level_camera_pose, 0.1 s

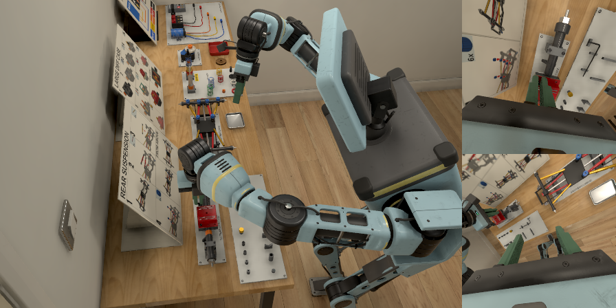R 27 843 1050, -18 95 -24, 17 27 95, 66. L -97 1043 783, 0 100 0, 99 0 13, 6. Base. Camera 1147, 0 73 68, 100 0 0
R507711513482595476517527595066 L476761446500600500599500513006 B500500500

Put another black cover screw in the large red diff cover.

L476761446500600500599500513000
